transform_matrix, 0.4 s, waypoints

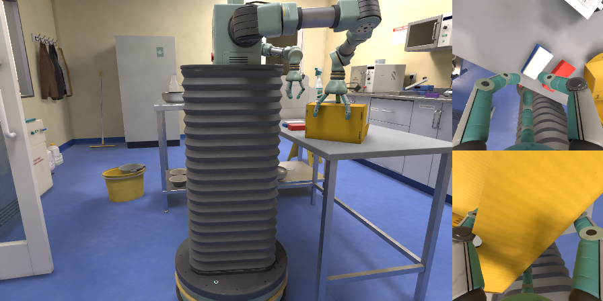R 457 -5 920, -4 -2 -100, -64 -77 4, 138, tips 0 -77 146, 66 39 147, -67 39 147. L 414 435 973, 0 0 -100, 91 -42 0, 33, tips 0 28 145, 20 -11 145, -20 -12 144. Base. Camera -108 -1169 1071, 7 97 -25, 100 -8 -1
right matrix: 0.770 -0.637 -0.037 0.457 -0.637 -0.770 -0.019 -0.005 -0.016 0.038 -0.999 0.920; gripper: 0.138; thumb: 0.000 -0.077 0.146; index: 0.066 0.039 0.147; middle: -0.067 0.039 0.147
left matrix: 0.416 0.909 0.000 0.414 0.909 -0.416 0.004 0.435 0.004 -0.002 -1.000 0.973; gripper: 0.033; thumb: 0.000 0.028 0.145; index: 0.020 -0.011 0.145; middle: -0.020 -0.012 0.144
base: 0.000 0.000 0.000

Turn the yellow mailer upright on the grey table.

right matrix: 0.770 -0.635 -0.065 0.457 -0.638 -0.768 -0.059 -0.005 -0.012 0.087 -0.996 0.918; thumb: 0.000 -0.077 0.147; index: 0.067 0.039 0.147
left gripper: 0.044; thumb: 0.000 0.031 0.147; index: 0.026 -0.015 0.146; middle: -0.026 -0.016 0.146
